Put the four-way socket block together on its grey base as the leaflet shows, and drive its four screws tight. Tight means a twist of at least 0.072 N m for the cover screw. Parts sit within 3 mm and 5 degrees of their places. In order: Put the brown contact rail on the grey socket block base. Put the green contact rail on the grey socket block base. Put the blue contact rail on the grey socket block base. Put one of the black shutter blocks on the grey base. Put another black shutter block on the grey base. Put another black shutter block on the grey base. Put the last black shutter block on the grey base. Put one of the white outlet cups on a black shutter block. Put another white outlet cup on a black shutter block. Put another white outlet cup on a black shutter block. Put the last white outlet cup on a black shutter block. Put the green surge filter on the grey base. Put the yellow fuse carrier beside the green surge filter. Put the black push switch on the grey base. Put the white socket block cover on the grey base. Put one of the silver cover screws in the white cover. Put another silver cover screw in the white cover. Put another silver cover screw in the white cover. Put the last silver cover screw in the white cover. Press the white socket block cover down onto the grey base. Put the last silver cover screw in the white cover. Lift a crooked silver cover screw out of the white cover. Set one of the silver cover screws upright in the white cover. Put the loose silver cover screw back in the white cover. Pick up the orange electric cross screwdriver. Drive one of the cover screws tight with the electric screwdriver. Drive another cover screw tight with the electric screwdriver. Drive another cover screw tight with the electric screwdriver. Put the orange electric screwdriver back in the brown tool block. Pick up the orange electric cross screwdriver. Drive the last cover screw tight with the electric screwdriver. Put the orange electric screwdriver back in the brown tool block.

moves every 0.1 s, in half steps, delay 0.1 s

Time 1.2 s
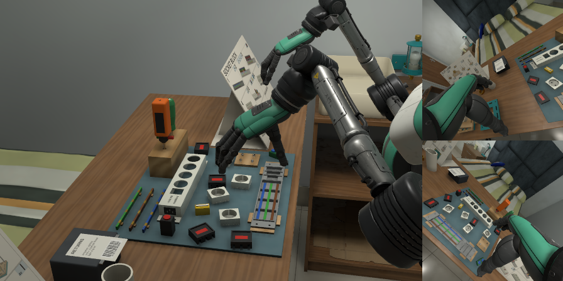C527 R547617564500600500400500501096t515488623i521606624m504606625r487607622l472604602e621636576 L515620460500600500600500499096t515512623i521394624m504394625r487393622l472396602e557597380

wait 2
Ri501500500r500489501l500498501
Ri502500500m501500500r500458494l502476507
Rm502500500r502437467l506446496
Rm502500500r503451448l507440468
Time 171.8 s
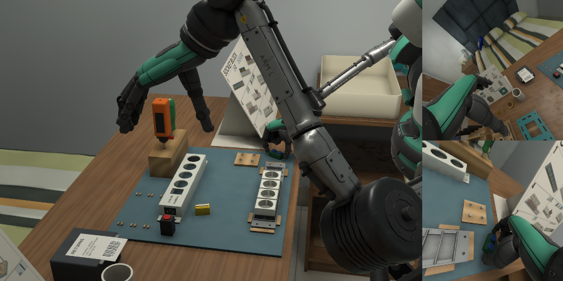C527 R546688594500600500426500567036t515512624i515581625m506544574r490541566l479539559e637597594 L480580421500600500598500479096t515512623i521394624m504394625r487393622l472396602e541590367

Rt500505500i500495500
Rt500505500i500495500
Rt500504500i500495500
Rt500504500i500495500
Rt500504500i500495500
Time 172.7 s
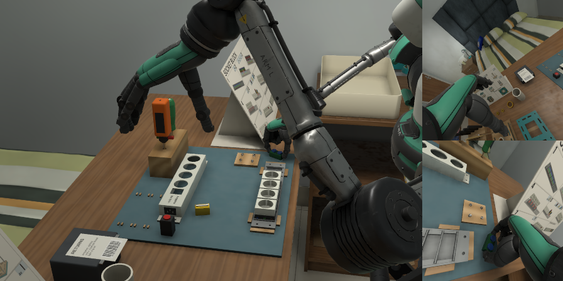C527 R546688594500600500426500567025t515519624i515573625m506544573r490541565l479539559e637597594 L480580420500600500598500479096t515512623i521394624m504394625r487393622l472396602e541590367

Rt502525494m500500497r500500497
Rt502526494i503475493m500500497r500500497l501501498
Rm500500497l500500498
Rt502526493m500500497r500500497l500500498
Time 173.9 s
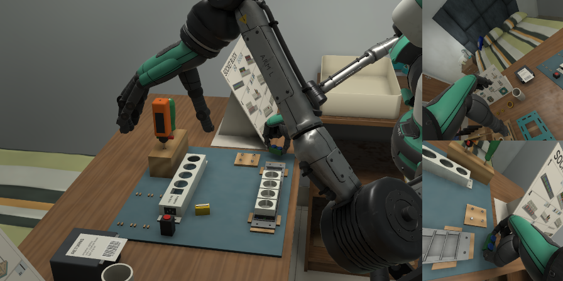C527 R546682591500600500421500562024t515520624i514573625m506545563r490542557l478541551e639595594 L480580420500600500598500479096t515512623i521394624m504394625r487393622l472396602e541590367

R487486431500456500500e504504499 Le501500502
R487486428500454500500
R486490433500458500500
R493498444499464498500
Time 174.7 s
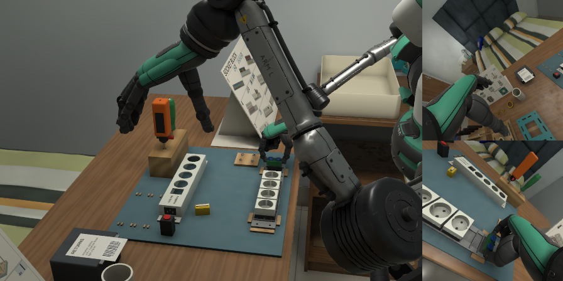C527 R541682571500600500402500522024t515520624i514573625m506545563r490543556l478542551e637597594 L480580420500600500598500478096t515512623i521394624m504394625r487393622l472396602e541590368

hold
hold
R500500500
R499504498499502498500
R497510500t501525493
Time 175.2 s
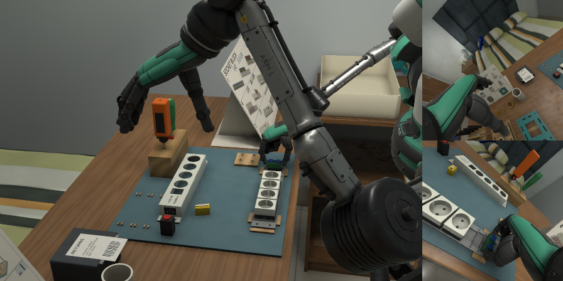C527 R541683571500600500402500522024t515520624i514573625m506545563r490543556l478542551e637597594 L480580420500600500598500479096t515512623i521394624m504394625r487393622l472396602e541590368

R497512500
R500510500
R503506500
R506504501
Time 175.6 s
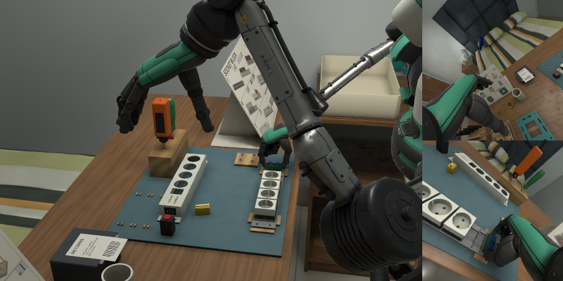C527 R541685571500600499403500523023t515520624i514573625m506545563r490543556l478542551e635598594 L480580421500600500598500479096t515512623i521394624m504394625r487393622l472396602e541590367

R507502499
R504502499
R502504499
R500506500
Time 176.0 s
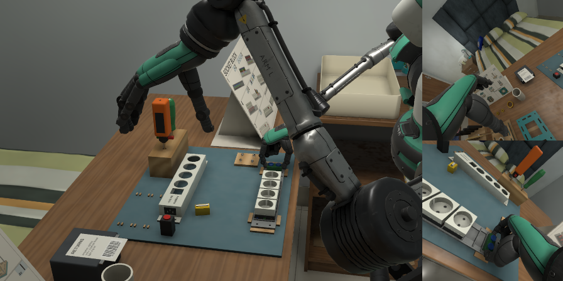C527 R542686571500600499403500523023t514521624i514573625m506545563r490543556l478542551e635597594 L480580420500600500598500479096t515512623i521394624m504394625r487393622l472396602e541590367

R500504500
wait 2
Rt500512498i502486498
Rt500499500i500499500
Ri500501500
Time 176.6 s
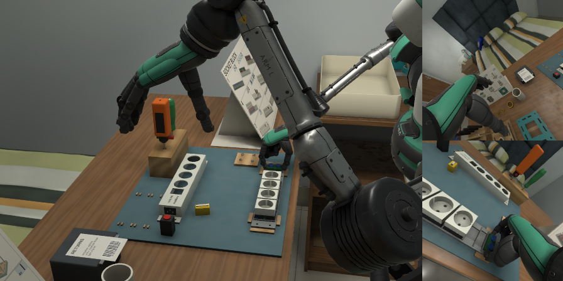C527 R542687571500600499403500523025t514520624i514574625m506545563r490543556l478542551e635598594 L480580420500600500598500478096t515512623i521394624m504394625r487393622l472396602e541590368

Rt500499500i500501500
Rt500499500i500502500
Rt500498500i500502500
R500500500t501493500i501507500m500499504r500499502l501498502
Ri501505500m500498507r500498506l500499503
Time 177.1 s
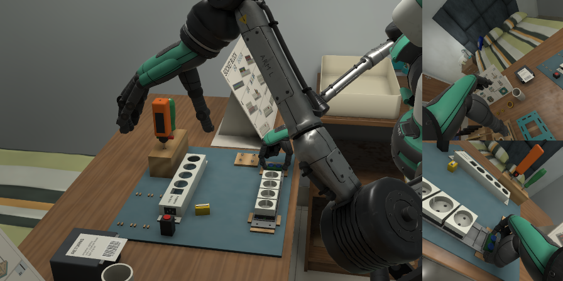C527 R542687571500600499403500523028t514518624i514577625m506545563r490543556l478542551e635598594 L480580420500600500598500479096t515512623i521394624m504394625r487393622l472396602e541590368

Rm500498507r500500505l500498505
Rt500499500m500500506r500499503l500499504
R499490498m500501504r500500502
R496476495500498500500m500501503r500500502l501500502
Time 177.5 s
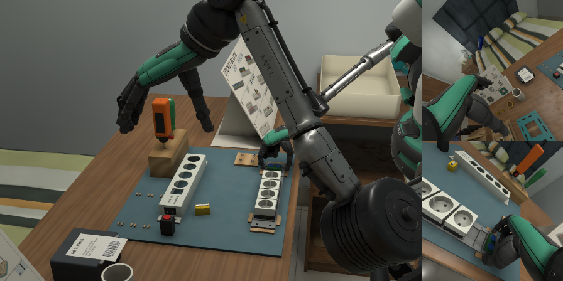C527 R542687571500600499403500523035t515511624i515582625m506543571r490541562l478540556e635598594 L480580420500600500598500479096t515512623i521394624m504394625r487393622l472396602e541590368

R482460484500496500500t500505500i500495500r500499504l501500503
R462452464500494500500t501507500i501494500r500499503l501500502
R438452440500490500500t500502500i500498500
R422462424500488500500t500503500i500496500
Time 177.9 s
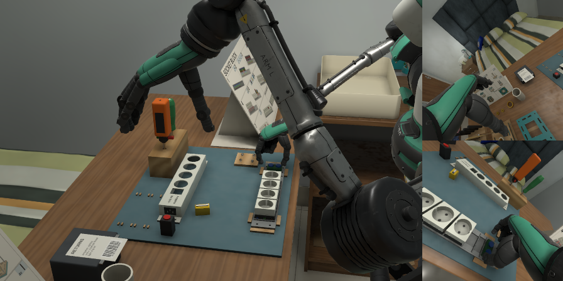C527 R538680568500600499402500521030t515516624i515578625m506544574r490540565l479539559e633598595 L480579421500600500598500479096t515512623i521394624m504394625r487393622l472396602e541590368

R412472415500486500500t499500500i499500500e389518498
R406480412501484502500t500501500
R406484412501484502500i500501500
R409490412500486500500
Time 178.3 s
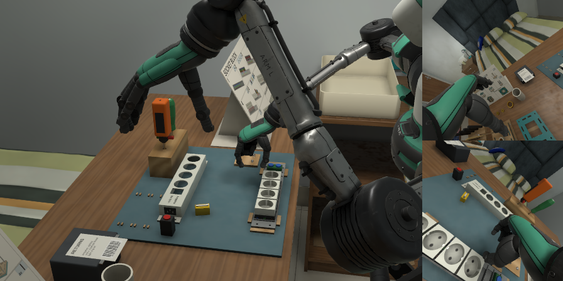C527 R521674552500600500401500511028t515517624i515577625m506544574r490540566l479539559e613601595 L480579421500600500598500479096t515512623i521394624m504394625r487393622l472396602e542590367

R409492412500486500500t500499500e383512459
R408498410501484502500e390510451
R413508416501486502500e400512445
R423520426500488503500e414516444
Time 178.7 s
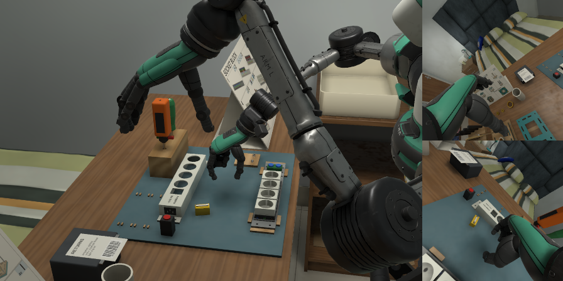C527 R502673535501600500400501501028t515517624i515577626m506544574r490540566l479539559e590604588 L480580421500600500598500479096t515512623i521394624m504394625r487393622l472396602e542590367

R444532445498492501500
R468538467498494501500
R487530487
R496516498
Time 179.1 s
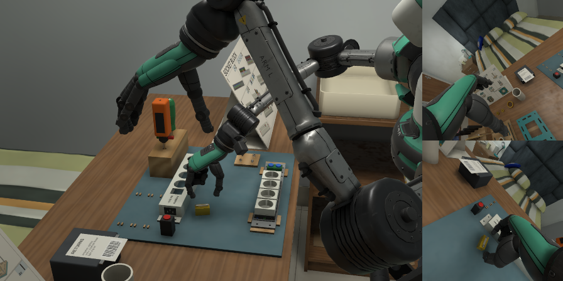C527 R489678523501600500400501494029t515516624i515577626m506544574r490540566l479539559e576607578 L480580420500600500598500479096t515512623i521394624m504394625r487393622l472396602e541590367

hold
R501500502501500502500
hold
hold
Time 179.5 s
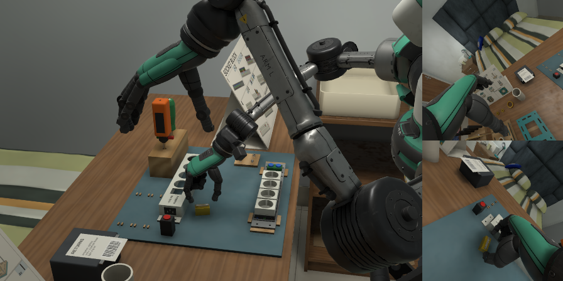C527 R489680523500600500400500494029t515516624i515577626m506544574r490540566l479539559e575608577 L480579421500600500598500479096t515512623i521394624m504394625r487393622l472396602e542590368

R500514500500498500500
R500526500
R500534500500498500500
R500530500
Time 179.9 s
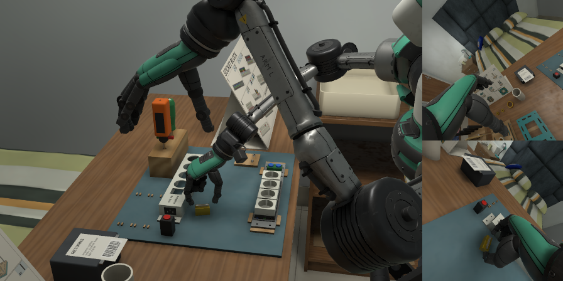C527 R489683523500600500400500493029t515516624i515577626m506544574r490540566l479539559e575610577 L480580420500600500598500479096t515512623i521394624m504394625r487393622l472396602e541590367

R500520500
hold
R500500500
Rt500503500i500497500
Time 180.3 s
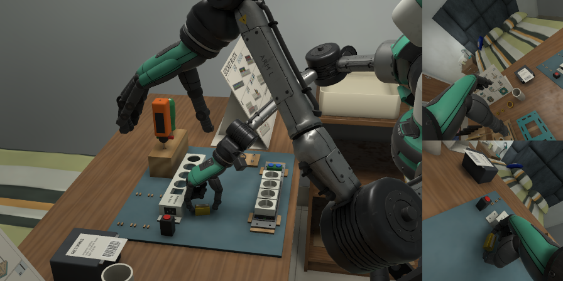C527 R489687523500600500400500492029t515516624i515577626m506544574r490540566l479539559e575612576 L480580420500600500598500479096t515512623i521394624m504394625r487393622l472396602e541590367

Rt500505500i500494500
hold
Rt500504500i500494500
Rt500504500i500494500
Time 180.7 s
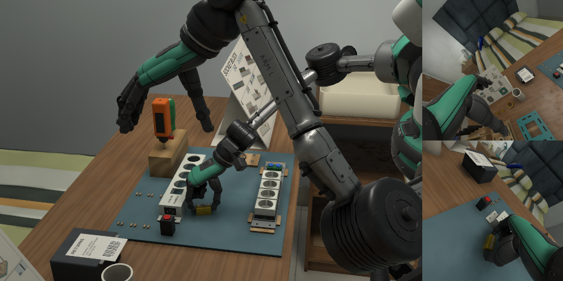C527 R489687523500600500400500492021t515521624i515571626m506544574r490540566l479539559e575612576 L480580420500600500598500479096t515512623i521394624m504394625r487393622l472396602e541590367

Ri500495499
Rt501512497i502487496m500500498r500500498l500500498
Rt502521495i503479494m500500497r500500497
Rt502523494i503479494m500500497r500500497l500500497
Rt502524494i503478494m500500497r500500497
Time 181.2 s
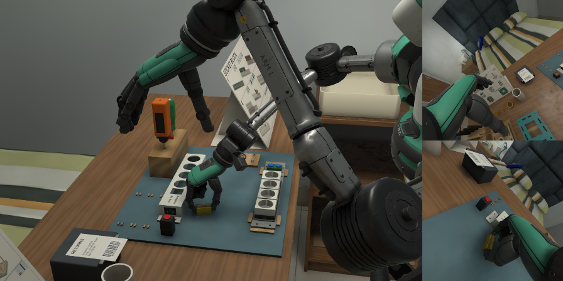C527 R489687523500600500400500492019t515522624i515569625m506544571r490540563l479539557e575612576 L480580420500600500598500479096t515512623i521394624m504394625r487393622l472396602e541590367

Ri503478493m500500497r500500497l501501498
Rm500500497r500500497l501501498
Rm500500497r500500497l500501498
hold
R500490500m500500497r500501498l500500498
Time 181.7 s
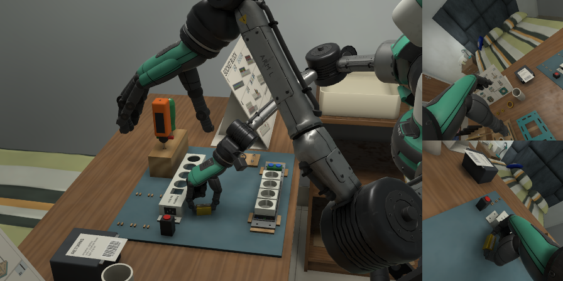C527 R489687523500600500400500492019t515522624i515569625m506544567r490540559l479541554e575612576 L480580420500600500598500479096t515512623i521394624m504394625r487393622l472396602e541590367

R500474500
R512460511m500501497r500501498l500501498
R534456529500506500500
R560460551500512500500
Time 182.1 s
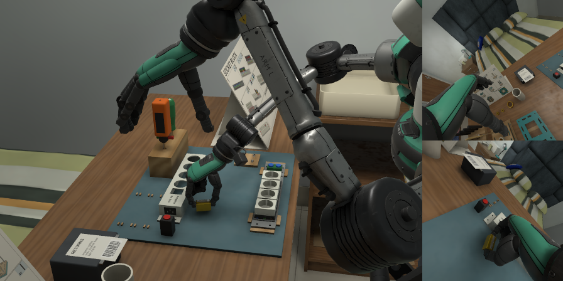C527 R489683523500600500400500492019t515522624i515569625m506544564r490541557l478541552e576610578 L480580420500600500598500479096t515512623i521394624m504394625r487393622l472396602e541590367

R580466569500514500500r499502499e582474559
R592474580499516498500e598472559
R596480584499518498500e605474551
R597486583499518498500
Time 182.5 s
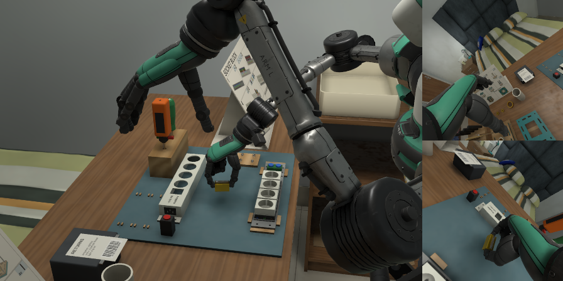C527 R504676535499600500400499501020t515522624i515569625m506545563r490543556l478542551e592605588 L480580421500600500598500478096t515512623i521394624m504394625r487393622l472396602e542590367

R597488583502516499500
R598488585500516497500
R598492585499518498500
R592500577499516498500
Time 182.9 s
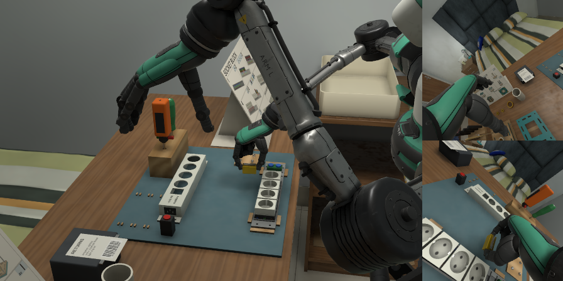C527 R523673552499600500401499513020t515522624i515569625m506545563r490543556l478542551e616601595 L480580420500600500598500479096t515512623i521394624m504394625r487393622l472396602e541590367

R578512566502514499500
R553526545500510497500
R526536522
R508532506
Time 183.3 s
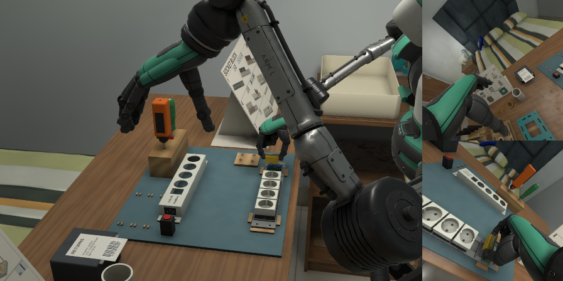C527 R539675564499600500403499523020t515522624i515569625m506545563r490543556l478542551e635597594 L480579421500600500598500478096t515512623i521394624m504394625r487393622l472396602e542590368

R500518500
hold
hold
hold
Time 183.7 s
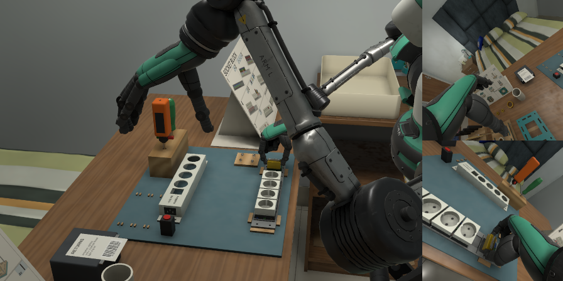C527 R540679565500600500403500523020t515522624i515569625m506545563r490543556l478542551e634597595 L480580421500600500598500479096t515512623i521394624m504394625r487393622l472396602e541590368

R500504500502502499500
R500508500502504499500
R500516500
R500520500
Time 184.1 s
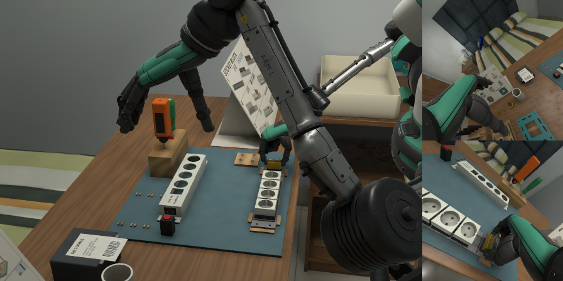C527 R540680565501600500403501525020t515522624i515569625m506545563r490543556l478542551e634598595 L480580420500600500598500479096t515512623i521394624m504394625r487393622l472396602e542590368

R497520500
R496516501
R498510501
R502506499
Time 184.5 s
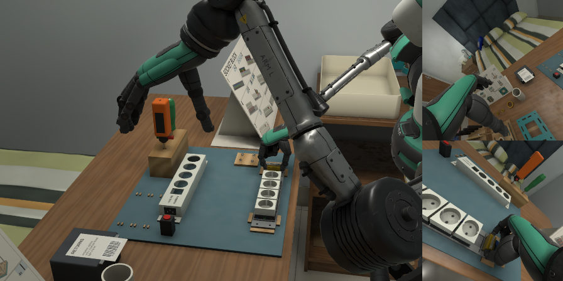C527 R540684565501600500403501525020t515522624i515569625m506545563r490543556l478542551e631599595 L480580421500600500598500479096t515512623i521394624m504394625r487393622l472396602e541590368

R506504498
R507502496
R504502499
R502504499500500500500
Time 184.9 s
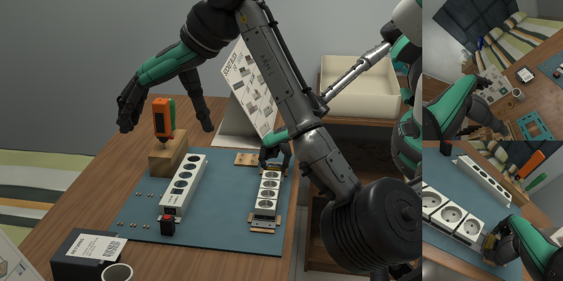C527 R541685565501600501403500525019t515523624i515570625m506545563r490543556l478542551e632599595 L480580421500600500598500479096t515512623i521394624m504394625r487393622l472396602e541590368

R500506500
R500506500
hold
hold
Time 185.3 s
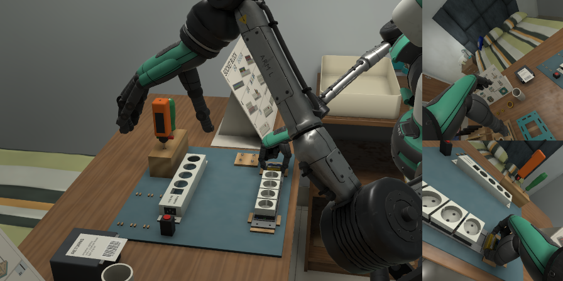C527 R540686565501600501403500525019t514523624i515570625m506545563r490543556l478542551e631599595 L480580420500600500598500479096t515512623i521394624m504394625r487393622l472396602e541590367

Rt504522493
hold
hold
Rt501511498i501488498
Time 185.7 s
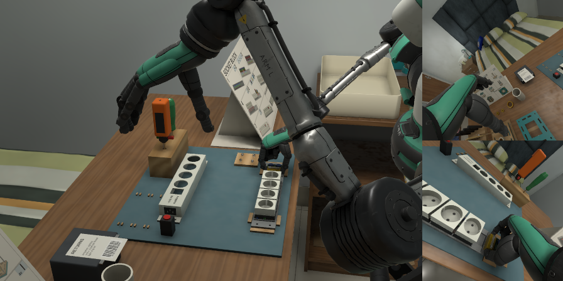C527 R540686565501600501403500525019t515523624i515570625m506545563r490543556l478542551e631599595 L480580421500600500598500479096t515512623i521394624m504394625r487393622l472396602e541590368

Rt499500500i500499500
Rt500499500i500501500
Rt500498500i500501499
Rt500498500i500501499
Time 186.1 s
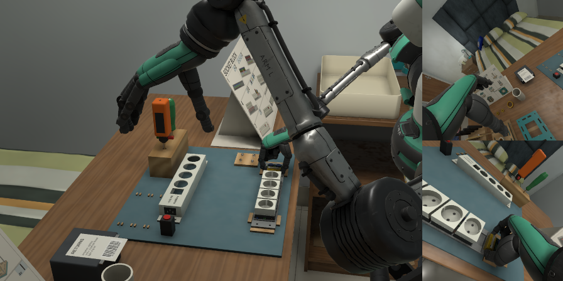C527 R540686565501600501403500525022t514522624i515572626m506545563r490543556l478542551e631599595 L480580420500600500598500479096t515512623i521394624m504394625r487393622l472396602e541590368

Rt500497500i500502500
R500500500t500495500i500506500m500499504r500499504l501498502
Ri500505500m500498507l501498503
Ri500503500m500498507r500497504l500498506
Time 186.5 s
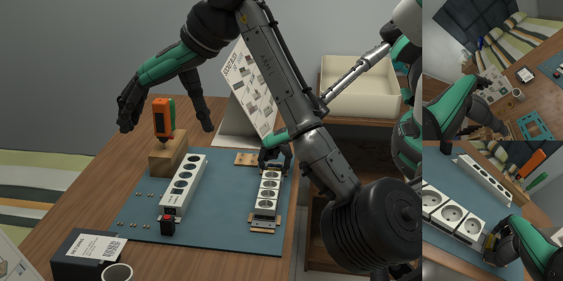C527 R541686565501600501403501525026t514518624i515575625m506544564r490542557l478541552e631599595 L480580421500600500598500478096t515512623i521394624m504394625r487393622l472396602e541590368

Rt501499500m500500506r500499505
R500490500m500501504r500499505
R500474500m500501503r500500504l501500502
R491456492t500501500i500499500l501500502
